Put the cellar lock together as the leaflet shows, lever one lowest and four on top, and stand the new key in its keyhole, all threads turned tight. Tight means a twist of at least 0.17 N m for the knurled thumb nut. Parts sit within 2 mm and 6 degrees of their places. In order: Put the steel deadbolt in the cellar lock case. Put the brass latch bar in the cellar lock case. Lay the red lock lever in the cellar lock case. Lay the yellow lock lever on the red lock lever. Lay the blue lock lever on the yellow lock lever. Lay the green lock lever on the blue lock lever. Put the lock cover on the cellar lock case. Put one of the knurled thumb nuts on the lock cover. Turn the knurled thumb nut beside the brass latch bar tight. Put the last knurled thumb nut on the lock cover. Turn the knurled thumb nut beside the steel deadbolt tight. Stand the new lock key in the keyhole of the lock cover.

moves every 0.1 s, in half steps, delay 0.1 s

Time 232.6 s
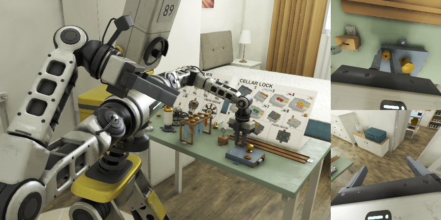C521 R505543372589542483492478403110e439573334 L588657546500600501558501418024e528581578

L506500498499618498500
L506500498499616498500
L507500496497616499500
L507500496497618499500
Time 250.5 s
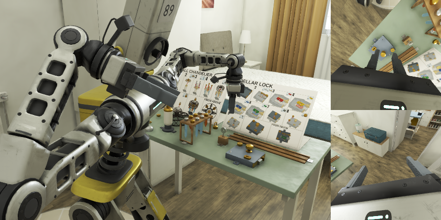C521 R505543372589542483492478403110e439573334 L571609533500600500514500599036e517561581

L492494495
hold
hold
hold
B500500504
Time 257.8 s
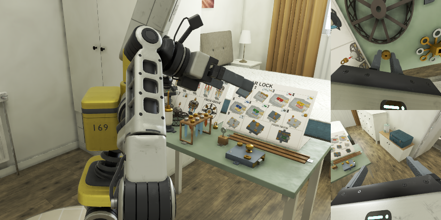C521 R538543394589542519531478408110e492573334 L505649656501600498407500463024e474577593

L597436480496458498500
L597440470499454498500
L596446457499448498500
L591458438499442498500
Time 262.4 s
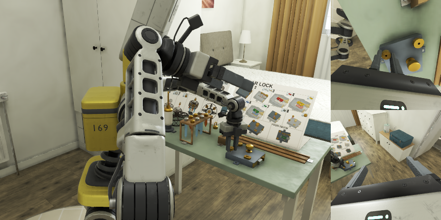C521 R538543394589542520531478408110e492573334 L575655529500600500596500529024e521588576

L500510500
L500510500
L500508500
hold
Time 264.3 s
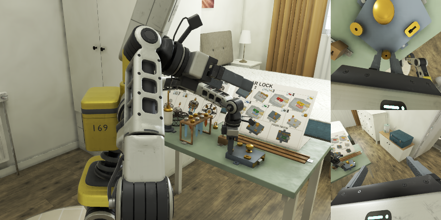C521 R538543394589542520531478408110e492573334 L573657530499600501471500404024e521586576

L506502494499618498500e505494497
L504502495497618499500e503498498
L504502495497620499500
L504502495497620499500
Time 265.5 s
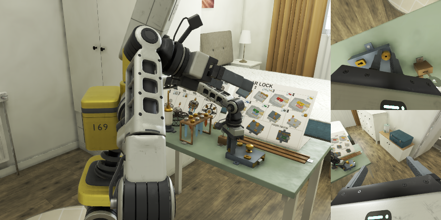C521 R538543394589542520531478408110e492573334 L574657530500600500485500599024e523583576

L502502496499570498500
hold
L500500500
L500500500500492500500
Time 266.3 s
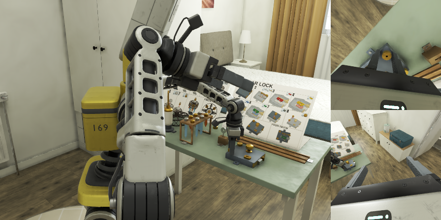C521 R538543394589542520531478408110e492573334 L575657529500600500500500600034e523582576

L500500500500384500500e502498499
L500500500500382500500
L502500499500382500500
L500500500500384500500
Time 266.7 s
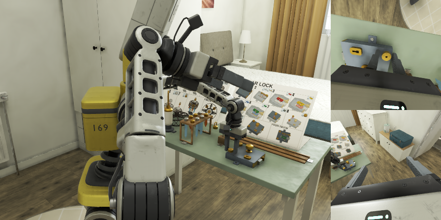C521 R538543394589542520531478408110e492573334 L575657529500600500422500563034e523583576

L500500500500384500500
L500500500500382500500
L500500500500382500500e500500500
L498502501500384500500
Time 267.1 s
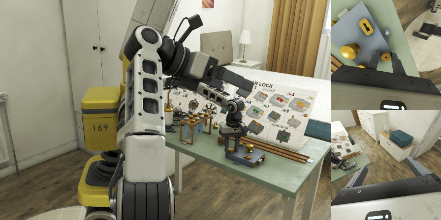C521 R538543394589542520531478408110e492573334 L575657529500600500402500478034e522584576

L500500500500384500500
L500500500500384500500
L500500500500384500500
L500500500500382500500
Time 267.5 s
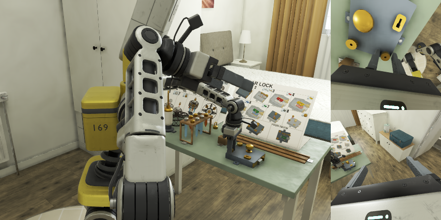C521 R538543394589542520531478408110e492573334 L575657529500600500466500406034e522586576

L500500500500382500500e500500500
L500500500500384500500
L500500500500384500500
L500502500500382500500
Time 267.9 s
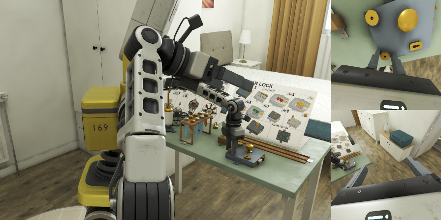C521 R538543394589542520531478408110e492573334 L575657529500600500543500410034e522586576

L500500500500382500500
L499500498501384502500
L500500500500384500500e502500499
L500500500500392500480
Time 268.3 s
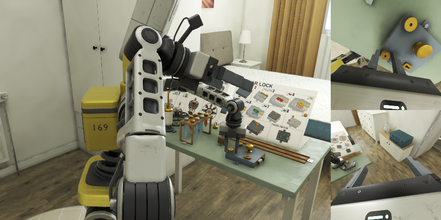C521 R538543394589542520531478408110e492573334 L574657529500600500597500477034e521588576

L500498500500432500500
L502500499500476500500
hold
L502500499500510500500
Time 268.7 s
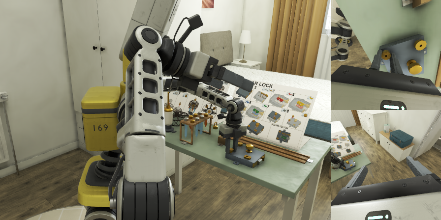C521 R538543394589542520531478408110e492573334 L574657529500600500596500529024e521588576

L502500499500550500500
L502500499500594500500
L502500499500616500500
L503500501500620500500
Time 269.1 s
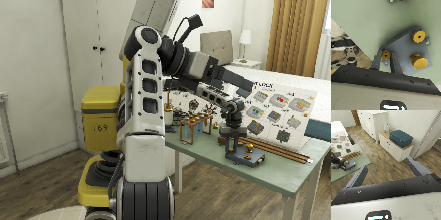C521 R538543394589542520531478408110e492573334 L574657529500600500600500493024e521588576

L503500501500618500500
L504500499499618498500e503488501
L504500499499620498500
L506500498499620498500
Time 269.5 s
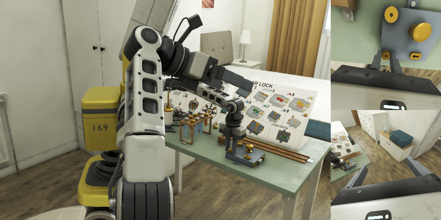C521 R538543394589542520531478408110e492573334 L574657530499600500557501418024e522587576

L505500497499620498500
L507500496499620498500
L507500496497620499500
L506500494497618499500e507492496
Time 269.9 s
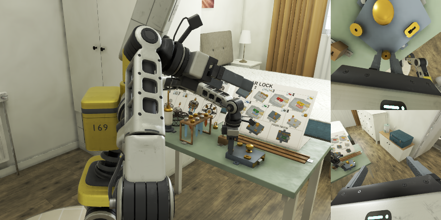C521 R538543394589542520531478408110e492573334 L574657530499600501471501404024e522586576

L506500494499618498500e503486501
L506500494497620499500
L505500492497620499500
L505500492497620499500
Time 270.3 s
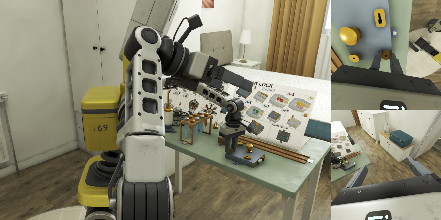C521 R538543394589542520531478408110e492573334 L574657530499600501407500462024e522584576

L503500491497620499500
L502500492497620499500
L502500492497620499500
L500500493498620501500e505492497
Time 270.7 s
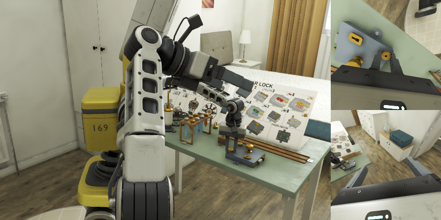C521 R538543394589542520531478408110e492573334 L574657530500600501413500549024e522583576

L500500493498620501500
L500500493498620501500
L498500494498620501500
L499500496498612501500
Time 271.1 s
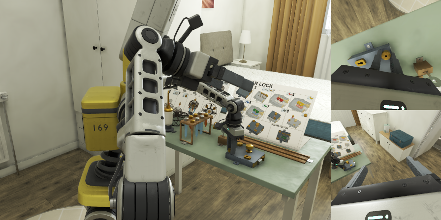C521 R538543394589542520531478408110e492573334 L575657530500600501484500599024e523582576

L499500496498570501500
hold
hold
hold
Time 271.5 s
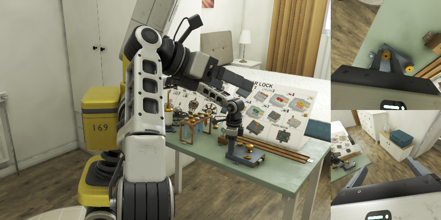C521 R538543394589542520531478408110e492573334 L575657530500600500536500593024e523582576

L498500497498502501510
L498500497498502501509
hold
hold
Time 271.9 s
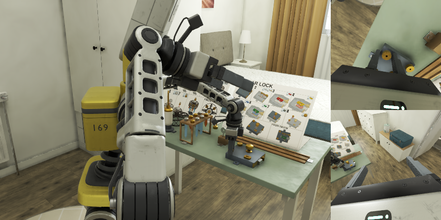C521 R538543394589542520531478408110e492573334 L574657529500600500536500593033e523582576

L500502500500474500500e503494498
L500500500500426500500
L500500500500394500500
L500500500500384500500
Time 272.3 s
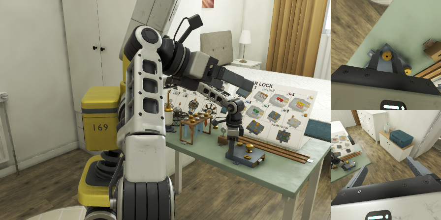C521 R538543394589542520531478408110e492573334 L574657529500600500500500600033e523582576

L501500502500384500500
L501500502500384500500
L500500500500382500500e500502500
L500500500500382500500
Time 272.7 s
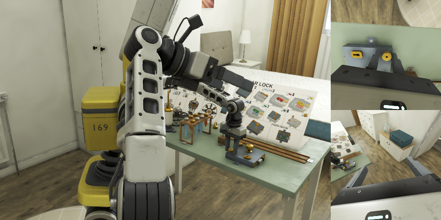C521 R538543394589542520531478408110e492573334 L575657529500600500430500571033e523583576

L500500500500384500500
L498500501500384500500
L500500500500382500500e500500500
L500500500500382500500
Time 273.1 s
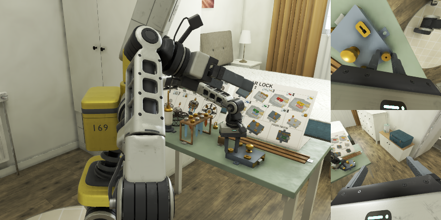C521 R538543394589542520531478408110e492573334 L574657529500600500401500490033e522584576

L502500499500384500500
L500500500500384500500
L500500500500384500500
L500500500500382500500
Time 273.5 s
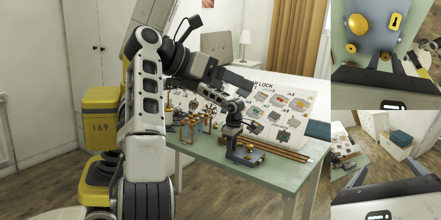C521 R538543394589542520531478408110e492573334 L575657529500600500446500416033e522585576

L500500500500382500500e500502500
L500500500500384500500
L500500500500384500500
L500502500500382500500
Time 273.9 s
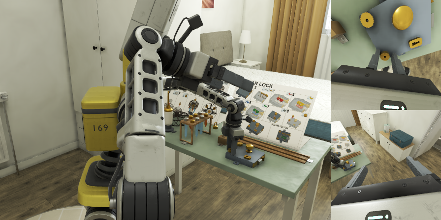C521 R538543394589542520531478408110e492573334 L575657529500600500532500405033e522586576

L500500500500382500500
L500500500500384500500e500500500
L500500500501384502500
L500500500500384500500
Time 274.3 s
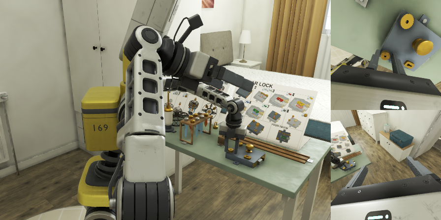C521 R538543394589542520531478408110e492573334 L574657529500600500594500466033e521588576

L499500498500410500480
L500500500500456500500
L500500500
hold
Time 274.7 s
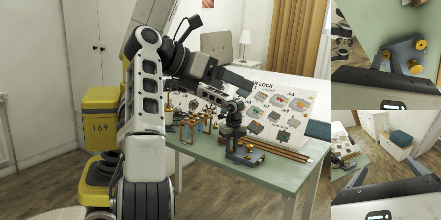C521 R538543394589542520531478408110e492573334 L574657529500600500596500529023e521589576

L500500500500528500500
L500500500500576500500
L500500500500606500500
L503500501500616500500e504488499
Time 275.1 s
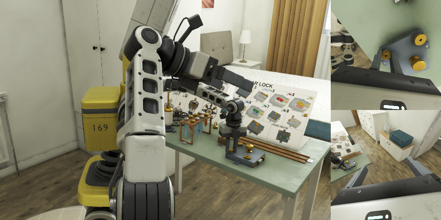C521 R538543394589542520531478408110e492573334 L574657529500600500600500503024e521589576

L503502501500618500500
L504502499500616500500
L504502499500616500500
L506502498499618498500
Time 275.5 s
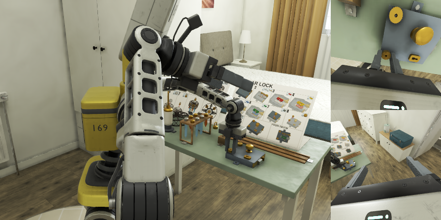C521 R538543394589542520531478408110e492573334 L574657529499600500565501424024e522587576

L506502498499618498500
L508502497499618498500e505492497
L507502496499618498500e504486499
L507502496497616499500
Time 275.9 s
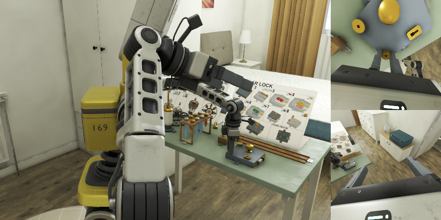C521 R538543394589542520531478408110e492573334 L574657530499600501481501402024e522586576

L507502493497616499500
L507502493497618499500
L506502491497618499500
L505502492497618499500
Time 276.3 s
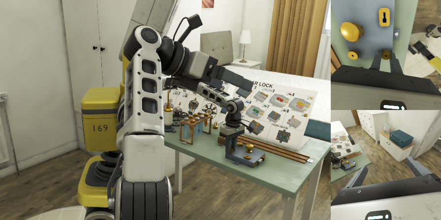C521 R538543394589542520531478408110e492573334 L574657530499600501407500463024e522584576

L503502491497618499500
L503502491497618499500e505492497
L502502492497618499500e505490497
L501502490497618502500
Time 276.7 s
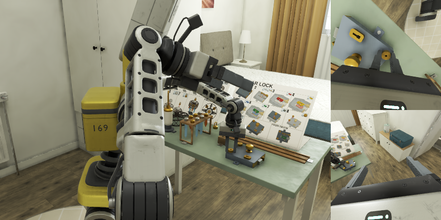C521 R538543394589542520531478408110e492573334 L574657530500600501408500540024e522583576

L499502491497618502500
L499502491498618501500
L498502494498618501500
L498502494498618501500
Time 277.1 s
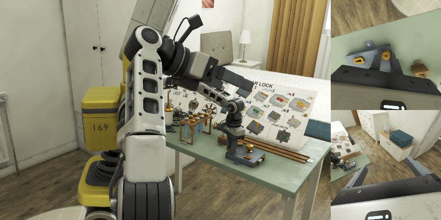C521 R538543394589542520531478408110e492573334 L575657530500600500474500597024e523582576

L497502495498590501510
L498502497498544501500
hold
L500500500
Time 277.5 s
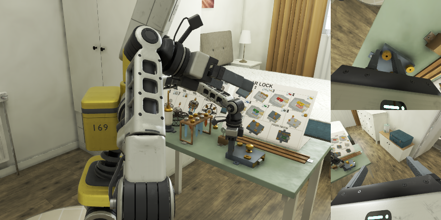C521 R538543394589542520531478408110e492573334 L575658529500600500537500593034e523582576

L500500500500472500500e503494498
L500500500500424500500
L500500500500394500500
L500500500500384500500
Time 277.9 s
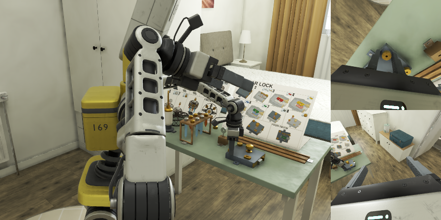C521 R538543394589542520531478408110e492573334 L575658529500600500511500599034e523582576

L500500500500382500500
L500500500500384500500
L500500500500384500500e500502500
L500500500500382500500
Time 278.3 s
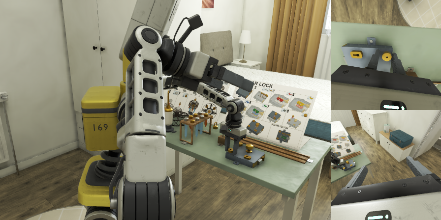C521 R538543394589542520531478408110e492573334 L575658529500600500430500571034e523584576

L500500500500382500500
L500500500500384500500
L500500500500384500500e500500500
L500500500500382500500
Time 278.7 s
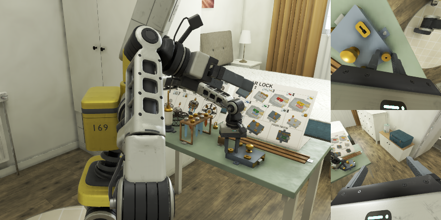C521 R538543394589542520531478408110e492573334 L575658529500600500401500489034e522585576

L500500500500382500500
L500500500500384500500
L500500500500384500500
L500500500500382500500e498500501
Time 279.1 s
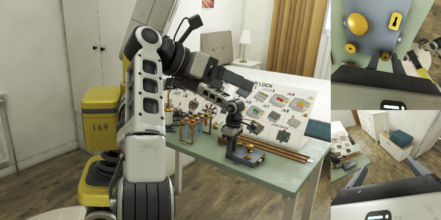C521 R538543394589542520531478408110e492573334 L575657529500600500456500410034e522586576

L500500500500382500500
L500500500502384499500
L498502501500384500500
L500500500500384500500
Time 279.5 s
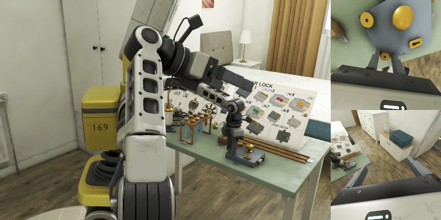C521 R538543394589542520531478408110e492573334 L575658529500600500533500405034e522586576

L500500500500384500500
L499500498500382500500e500502500
L500500500500382500500
L502500499500384500500
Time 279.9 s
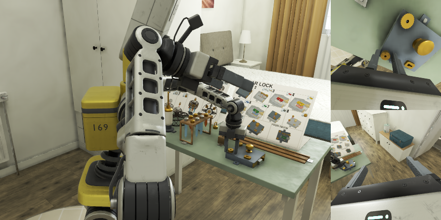C521 R538543394589542520531478408110e492573334 L574658529500600500594500466034e521588576

L500500500500410500480
L500500500500458500500
L500500500500490500500
hold
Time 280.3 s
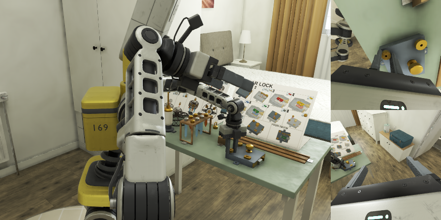C521 R538543394589542520531478408110e492573334 L574658529500600500596500529023e521589576

hold
hold
L500500500500550500500
L500500500500600500500
L503500501500616500500e504488499
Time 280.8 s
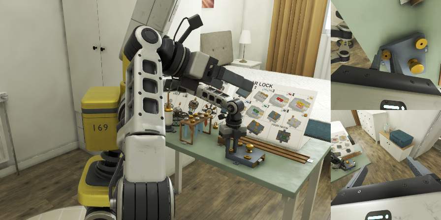C521 R538543394589542520531478408110e492573334 L574658529500600500599500514024e521589576

L503500501500616500500
L503500501500616500500
L504500499500618500500
L504500499500618500500
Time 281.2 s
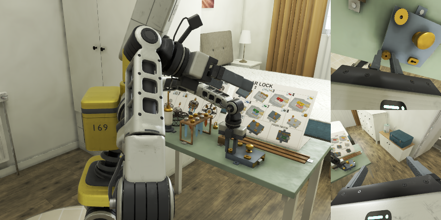C521 R538543394589542520531478408110e492573334 L574658529500600500573500432024e521587576

L506500498499616498500
L508500497499616498500e504486499
L508500497499618498500
L507500496499618498500
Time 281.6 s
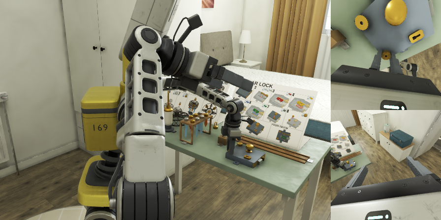C521 R538543394589542520531478408110e492573334 L574658530499600501493500400024e522586576

L507500496499618498500
L507500493497618499500
L506500491497618499500
L506500491497618499500
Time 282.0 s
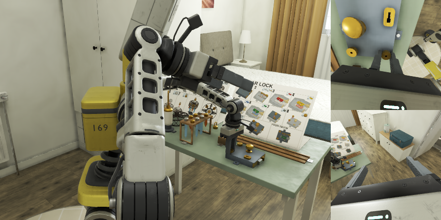C521 R538543394589542520531478408110e492573334 L574658530499600501417500444024e522585576

L503500491497618499500e505492497
L503500491497618499500e505492497
L503500491497618499500e505496497
L501500490498618501500e505496497
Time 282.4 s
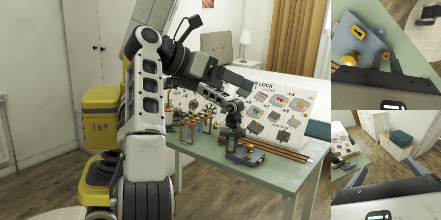C521 R538543394589542520531478408110e492573334 L574658530500600501404500529024e522583576

L499500491497618502500e503494498
L499500491497618502500
L498500494498618501500
L498500494498618501500
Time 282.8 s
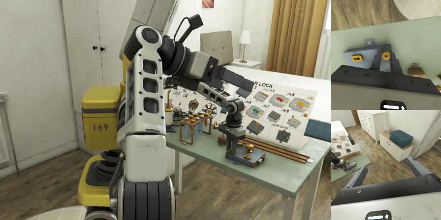C521 R538543394589542520531478408110e492573334 L575658530500600500463500593024e523582576

L498500494498608501510
L498500497498566501500
L498500497500524500500
hold
